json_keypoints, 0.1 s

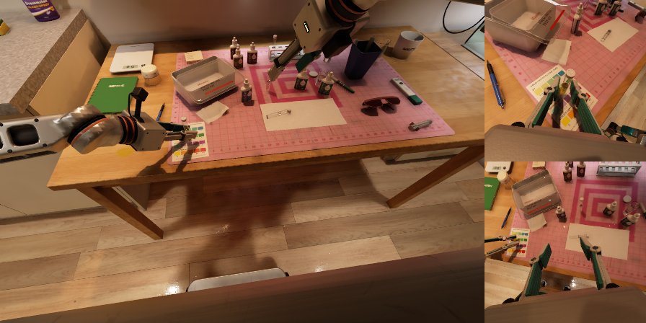R 614 -179 226, 49 19 -85, 35 -94 -1, 70. L 619 103 41, 50 -59 -64, -76 -64 0, 26. Camera 177 -9 502, 55 -7 -83, -13 -99 0
{"right": {"points": [555.3, -201.2, 328.4, 598.5, -136.5, 226.6, 629.4, -220.6, 225.8]}, "left": {"points": [559.4, 173.2, 117.4, 601.2, 87.8, 40.7, 636.5, 117.5, 40.7]}}

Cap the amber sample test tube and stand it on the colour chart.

{"right": {"points": [555.5, -200.8, 329.1, 598.6, -136.2, 227.3, 629.5, -220.3, 226.4]}, "left": {"points": [560.1, 172.2, 118.2, 593.5, 79.5, 41.6, 645.9, 123.6, 41.8]}}
